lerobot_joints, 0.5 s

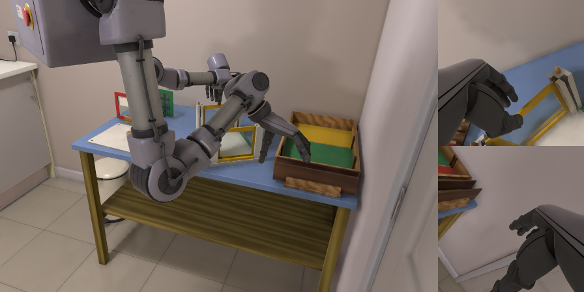R joints -5 12 127 158 92 -149, 420 -296 225, -2 -20 -98, 80 -59 11, 96, tips 15 -12 123, 26 105 124, 5 106 125, -16 106 122, -40 102 103. L joints 35 -8 48 -46 -66 73, 652 278 170, 6 5 -100, -55 -83 -7, 20, tips 15 -29 124, 22 -65 125, 5 -65 125, -12 -65 121, -32 -65 109. Torso joints 706. Base. Camera -229 -807 673, 56 68 -46, 78 -62 4
{"right_j1.pos": -4.9, "right_j2.pos": 11.5, "right_j3.pos": 126.6, "right_j4.pos": 158.2, "right_j5.pos": 91.8, "right_j6.pos": -148.7, "right_grip.pos": 100, "right_thumb_x.pos": 15.0, "right_thumb_y.pos": -12.1, "right_thumb_z.pos": 123.1, "right_index_x.pos": 25.9, "right_index_y.pos": 105.4, "right_index_z.pos": 124.4, "right_middle_x.pos": 5.0, "right_middle_y.pos": 106.3, "right_middle_z.pos": 125.3, "right_ring_x.pos": -16.1, "right_ring_y.pos": 106.2, "right_ring_z.pos": 121.7, "right_little_x.pos": -39.7, "right_little_y.pos": 102.0, "right_little_z.pos": 103.2, "left_j1.pos": 34.8, "left_j2.pos": -8.2, "left_j3.pos": 48.4, "left_j4.pos": -45.5, "left_j5.pos": -66.0, "left_j6.pos": 73.0, "left_grip.pos": 21, "left_thumb_x.pos": 15.2, "left_thumb_y.pos": -29.3, "left_thumb_z.pos": 124.0, "left_index_x.pos": 22.1, "left_index_y.pos": -64.8, "left_index_z.pos": 125.0, "left_middle_x.pos": 5.0, "left_middle_y.pos": -64.6, "left_middle_z.pos": 124.8, "left_ring_x.pos": -12.4, "left_ring_y.pos": -65.1, "left_ring_z.pos": 121.3, "left_little_x.pos": -31.9, "left_little_y.pos": -65.3, "left_little_z.pos": 109.3, "t1.pos": 705.6, "forward.pos": 0.0, "left.pos": 0.0, "turn_left.pos": 0.0}

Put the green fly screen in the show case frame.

{"right_j1.pos": -4.9, "right_j2.pos": 11.6, "right_j3.pos": 126.6, "right_j4.pos": 158.3, "right_j5.pos": 91.8, "right_j6.pos": -148.7, "right_grip.pos": 100, "right_thumb_x.pos": 15.0, "right_thumb_y.pos": -12.0, "right_thumb_z.pos": 123.1, "right_index_x.pos": 25.9, "right_index_y.pos": 105.4, "right_index_z.pos": 124.4, "right_middle_x.pos": 5.0, "right_middle_y.pos": 106.3, "right_middle_z.pos": 125.3, "right_ring_x.pos": -16.1, "right_ring_y.pos": 106.2, "right_ring_z.pos": 121.8, "right_little_x.pos": -39.7, "right_little_y.pos": 102.0, "right_little_z.pos": 103.2, "left_j1.pos": 27.3, "left_j2.pos": 3.0, "left_j3.pos": 70.9, "left_j4.pos": -26.0, "left_j5.pos": -69.9, "left_j6.pos": 48.7, "left_grip.pos": 23, "left_thumb_x.pos": 15.3, "left_thumb_y.pos": -28.5, "left_thumb_z.pos": 123.9, "left_index_x.pos": 21.9, "left_index_y.pos": -65.4, "left_index_z.pos": 125.0, "left_middle_x.pos": 5.0, "left_middle_y.pos": -65.3, "left_middle_z.pos": 124.9, "left_ring_x.pos": -12.0, "left_ring_y.pos": -65.9, "left_ring_z.pos": 121.3, "left_little_x.pos": -32.2, "left_little_y.pos": -66.1, "left_little_z.pos": 109.4, "t1.pos": 705.6, "forward.pos": -0.2, "left.pos": 0.0, "turn_left.pos": 0.0}
